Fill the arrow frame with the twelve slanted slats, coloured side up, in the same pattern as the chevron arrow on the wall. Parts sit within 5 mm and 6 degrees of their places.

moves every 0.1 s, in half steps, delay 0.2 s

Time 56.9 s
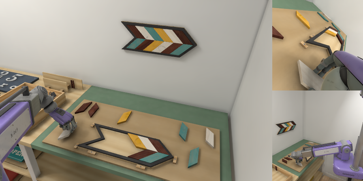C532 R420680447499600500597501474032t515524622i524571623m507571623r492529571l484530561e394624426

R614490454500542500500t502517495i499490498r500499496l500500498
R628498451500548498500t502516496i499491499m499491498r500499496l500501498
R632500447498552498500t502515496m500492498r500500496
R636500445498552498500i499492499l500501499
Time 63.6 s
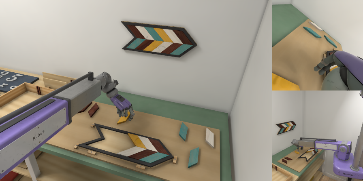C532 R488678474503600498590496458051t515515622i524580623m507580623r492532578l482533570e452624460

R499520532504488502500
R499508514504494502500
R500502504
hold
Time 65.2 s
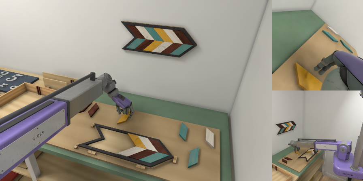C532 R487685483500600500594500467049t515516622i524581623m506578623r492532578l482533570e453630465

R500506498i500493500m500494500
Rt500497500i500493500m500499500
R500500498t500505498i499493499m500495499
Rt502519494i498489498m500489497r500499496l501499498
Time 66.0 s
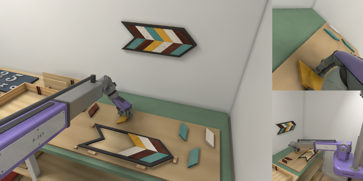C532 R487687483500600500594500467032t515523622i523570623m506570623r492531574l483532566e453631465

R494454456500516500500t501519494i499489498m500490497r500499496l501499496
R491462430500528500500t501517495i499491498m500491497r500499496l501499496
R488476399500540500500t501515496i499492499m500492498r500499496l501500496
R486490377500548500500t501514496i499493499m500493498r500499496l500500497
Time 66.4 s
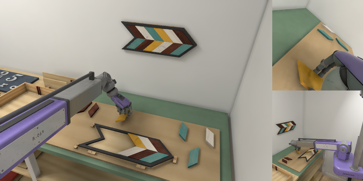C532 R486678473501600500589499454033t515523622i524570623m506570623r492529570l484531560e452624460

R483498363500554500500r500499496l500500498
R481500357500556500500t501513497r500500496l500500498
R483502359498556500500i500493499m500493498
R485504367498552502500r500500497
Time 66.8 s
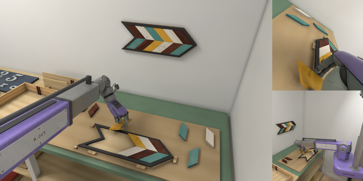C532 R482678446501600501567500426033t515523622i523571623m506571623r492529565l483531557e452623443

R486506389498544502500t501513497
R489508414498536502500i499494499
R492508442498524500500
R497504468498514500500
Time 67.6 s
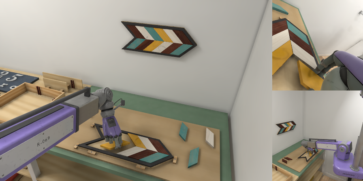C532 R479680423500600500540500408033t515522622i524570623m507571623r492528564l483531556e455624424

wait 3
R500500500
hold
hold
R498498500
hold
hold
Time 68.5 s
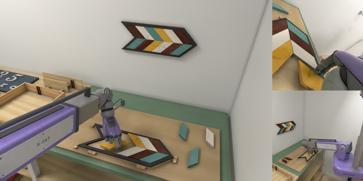C532 R479680423500600500540499408033t515522622i524570623m507571623r492528564l483531556e455624425

R502508498
R504516500498500500500
R504520500
R502516500
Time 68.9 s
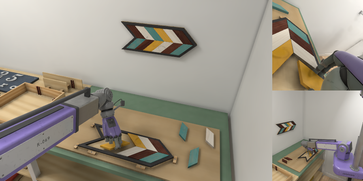C532 R479682423500600499540499408033t515522622i524570623m507571623r492528564l483531556e455626425

R500510498
hold
hold
hold
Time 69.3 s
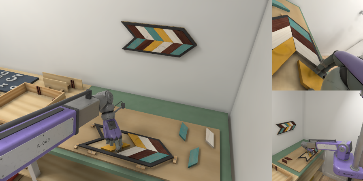C532 R480684423500600499540499408034t515522622i524571623m507571623r492528564l483531556e455628425

R500500498t501507499i500497500m500496499r500500499
Rt501500500i500499500m500499500r500500501
Rt500499500i500501500m500501500r499500500
R496498498498498500500m500501500r500500499
R486496496490496496500t500499500i500501500m500501500r500500499
R476492489482496491500i500501500m500501500
R470488487476494489500t500495500i500505500m500505500r500500501l500500501
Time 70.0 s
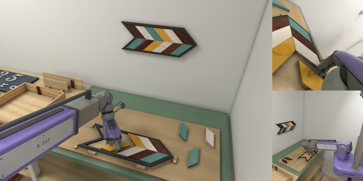C532 R478684422502600494541494409037t515520622i524572623m507572623r492528565l483531556e454629426

R469488485476494489500t500493500i500509500m500508500r499501506l499500505
R485492485482496491500t500495500i500507500
R504496486490498494500t500498500r499503507l500501509
R527498485496500498500r500502508l500501507
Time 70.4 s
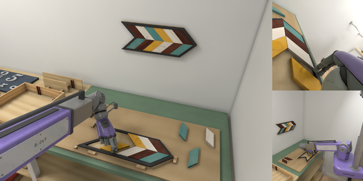C532 R474682419510598481543479412051t515514622i524580623m507580623r492529570l482531561e446632428

R537498483t500501500l500502505
R535498485r500501503l500501502
R526498489t500502500r500500502l500501504
R514498493l500500504
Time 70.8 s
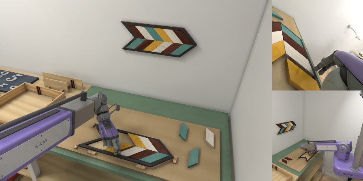C532 R480682416510598480543478412052t515513622i524580623m507580623r492531577l482532567e451632427

hold
Rt500503499
R500500498
hold
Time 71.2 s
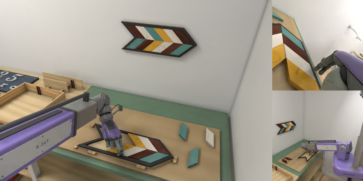C532 R481682416510598480543478413052t515514622i524580623m507580623r492531579l482532570e452632426

Rt499503500
R500498502
R496498508t499503500
R494492510506500504500
R498482506518500509500t500501500
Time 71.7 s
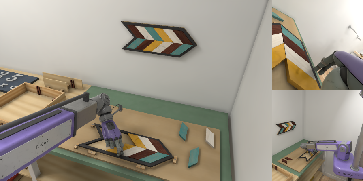C532 R481682416510597480543478413051t515515622i524580623m507580623r492531579l482532570e452632427

R502476498526500513500t500499500
R502472494528500513500
R502478494522500511500
R500486498512500506500
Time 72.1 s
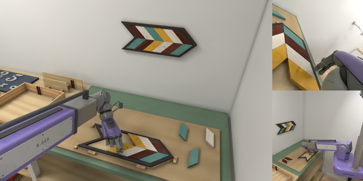C532 R481679418504600492544491411049t514516622i524580623m507580623r492531579l482532570e454624421

hold
R500500500502500500500
R500500498
hold
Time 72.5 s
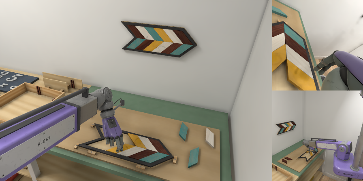C532 R480676418500600500544500410050t514516622i524580623m507580623r492531579l482532570e455621419

hold
B500499500
B497492500
B493478500
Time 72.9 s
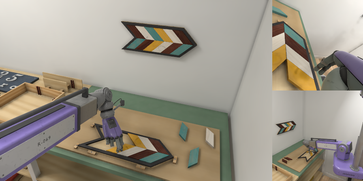C532 R481676417500600500544500410050t514516622i524580623m507580623r492531579l482532570e455621418

B489463500
B485452500
B483446500
B483446500
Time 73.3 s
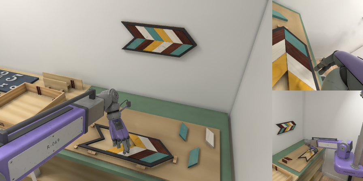C532 R496677412500600500544500410050t514516622i524580623m507580623r492531579l482532570e468621414

B485451500
B488461500
B493476500
hold
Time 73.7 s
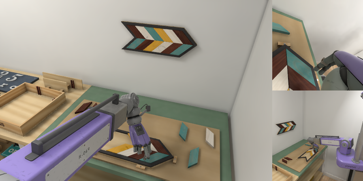C532 R515677406500600500544500410050t514516622i524580623m507580623r492531579l482532570e488621407

hold
hold
hold
hold
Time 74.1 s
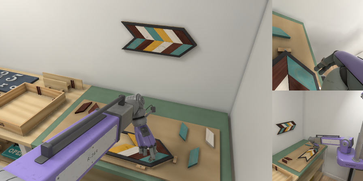C532 R515676406500600500544500410050t514516622i524580623m507580623r492531579l482532570e490621406

hold
hold
R504498502500498500500
R508498506500496500500
R523500521500490500500
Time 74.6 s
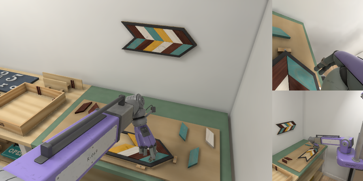C532 R516676406500600500545500410050t514516622i524580623m507580623r492531579l482532570e490621407

R539500537500484500500
R562500560500474500500
R579498577500466500500
R593498589502458500500
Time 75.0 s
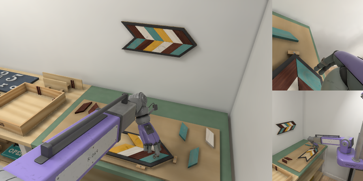C532 R523677413500600500554500416050t514516622i524580623m507580623r492531579l482532570e495621412

R601498596502456498500
R603500598502454498500
R603504600502454498500
R599510594502456498500
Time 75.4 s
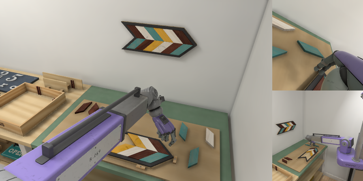C532 R542677432499600500576500435050t514516622i524580623m507580623r492531579l482532570e508622425

R593518589502458498500
R576524571502466498500
R556524554502474498500
R533518531502484498500
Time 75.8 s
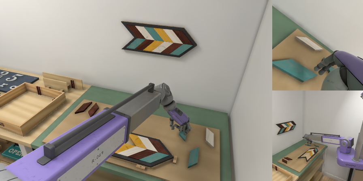C532 R562681451499600499592500461050t514516622i524580623m507580623r492531579l482532570e522625437

R517510515
hold
R500498500
hold
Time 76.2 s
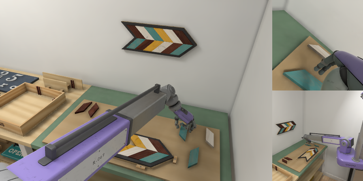C532 R566683454500600500594500465050t514516622i524580623m507580623r492531579l482532570e526628439

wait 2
R500510498500498500500t501502500i500501500m499495500
R500520498t501506500i500498500m499494500
R500522498t500509500i500494500m500494500
R500514498t500508500i500493500m500494500
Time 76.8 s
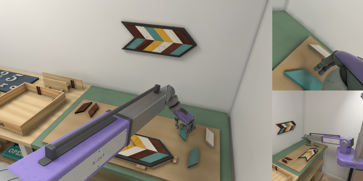C532 R566685454500600500594500466046t515518622i524580623m506576623r492531579l482532570e526630439

Ri500494500m500494500
R498502498t500497500i500493500m500498500
Rt501511497i499490499m500493498r500500497l500500499
Rt502524492i498486497m500487495r500499496l501499496
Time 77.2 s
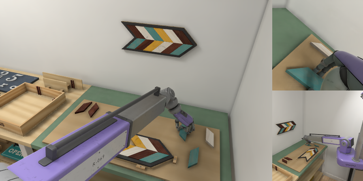C532 R566687454500600500594500466036t515521622i524572624m506572624r492531579l482532570e526631439

R500496498t503527490i498487497m499487495r500499496
R498490498t503524492m499488496r500499496l502499496
R492472496500496500500t502521494i499488498m499489497r500499496l502500496
R480458495500494500500t502520494m500489497r500499496l501500496
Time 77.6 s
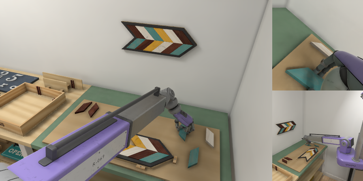C532 R565686454500600500594500466032t515523622i523571623m506570623r492530574l483531565e525631439

R458454491500486500500t502518495i499489498m500490497r500499496l501499496
R432462486500478500500t501516496i499491499m500492498r500499496l500499496
R401476478500468500500t501513497i499492499m500493498r500499496l500500496
R379490476502462500500t501512497i499493499m500494498r500499496
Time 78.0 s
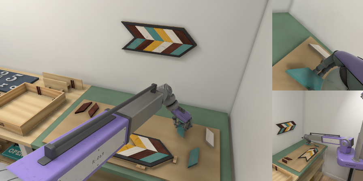C532 R555678452500600500597500478033t515523622i524570623m506571623r492529570l484530560e518624434

R365498471500456500500t501510498i499494499m500495499r500499496
R361498471500454502500t501508498i500495499m500496499r500500497
R361498471500454502500
R361498471500454502500r500501499l500500501
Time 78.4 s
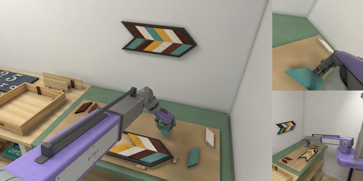C532 R532678448501600500600499504034t515522622i524570623m506571623r492528566l483531558e494623420

R361500471500454500500t501512497m500495498r500501498
R363500471500454502500t501515497i499493499m499493498
R373504473500458502500t501516496i499492499r500500497l501500500
R389506478500464502500t502516496m499492498
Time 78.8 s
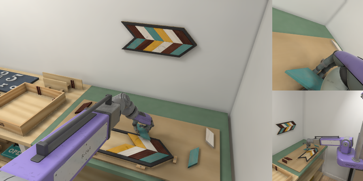C532 R501678441501600500592499539033t515523622i524570623m506571623r492529565l483531558e472622405

R416508485500472502500t501515497
R444508490500480502500t501513497m500493498
R472506495t501512497i499493499
R488502498502496502500t501511497i499494499m500495498
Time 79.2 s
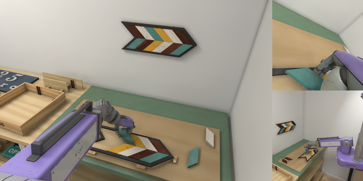C532 R485680438501600500584499555033t515522622i524570623m506571623r492528565l483531557e460623397

Rt501510498
R500500498500500502500i499495499m500496499
Rt501511498m500495499
Rt502514497i499494499m500494499
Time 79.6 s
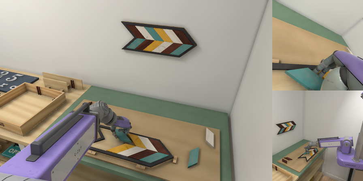C532 R484680438500600500583500555034t515522622i524570623m506571623r492528565l483531557e459623396

Rt502514496i499493499
R502502500m500493498
R500512500500502502500t501512497
R500518500m500494498
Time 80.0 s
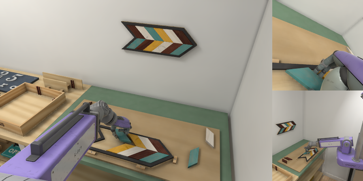C532 R484681438500600500583500555033t515523622i524571623m507571623r492528565l483531557e459623396

R500518500
R502512500
hold
hold
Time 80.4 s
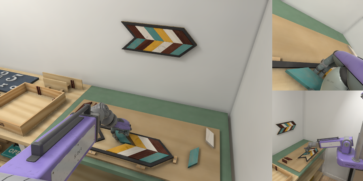C532 R484684438499600500584501554033t515523622i524571623m507571623r492528565l483531557e459626396

hold
R500500500t500506499i500496500m500497499r500500499l500501500
Rt501500500i499500500m500499500r500500501l500500501
Rt500499500i500501500m500501500r500500501l500500501
R498498502500502498500r500500499l500499500
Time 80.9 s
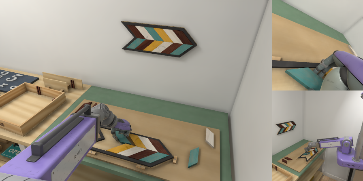C532 R484684439499600500584501555035t515522622i524571624m507571623r493529565l483531557e459626397

R494496510504506490500t500500499i500501500m500501500r500500499
R487492520511510480500t500499500i500501500m500501500
R483490525515514475500t500495500i500505500m500505500r500500501l501500501
R483488527515516475500t500492500i500511499m500508499r499501505l500501506
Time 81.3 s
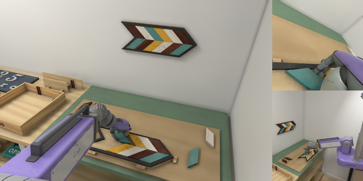C532 R483683441506600503586494551037t515520622i523571623m507573623r493528565l483530557e455627398

R495492518511512480500t500494500i500508500r499501506l500500505
R512494504506506488500t500498500i500503500l500501509
R530498493t500501500r500501503l500501505
R540498489r500501503l500501504
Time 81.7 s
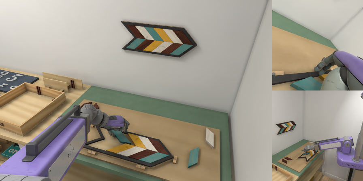C532 R483682444520597510587477543052t515513622i524581623m507580623r492530572l482531564e448631401

R538500487r500501503
R528500491r499501503l500501502
R516500495r499501503l500501502
Rl500501502
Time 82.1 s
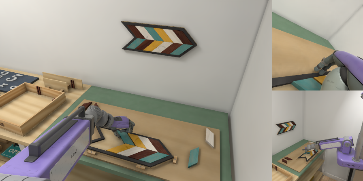C532 R490682443520597510587478543052t515514622i524580623m507581623r491531576l482532567e454631399

R502498498r500500502l500501502
hold
Rt499502500l500500502
Rl500500502
R500500498
R494498496t500503500
R488494494
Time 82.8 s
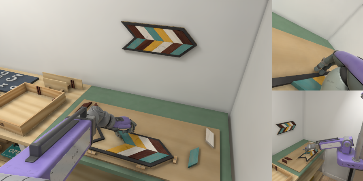C532 R490682442520597510587477543051t515514622i524580623m507581623r491531578l482532570e454631399

R494482494t500501500
R506470496500502500500t500499500
R530462499498506502500
R556462502498512504500
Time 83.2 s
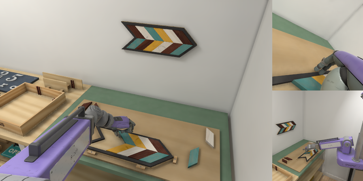C532 R490678442520597510588478542050t515516622i524580623m507581623r491531578l482532570e454628398

R588474501498518506500
R612486502498522506500
R632496503498526506500
R642498503498528506500
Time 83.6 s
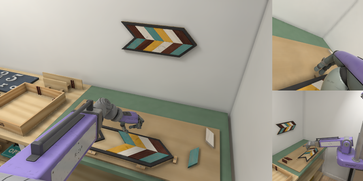C532 R508673442517598505593482531051t515515622i524580623m507581623r491531578l482532570e466623402

R644498503498528506500
R646498501500530506500
R646498501500530508500
R646500501500530508500
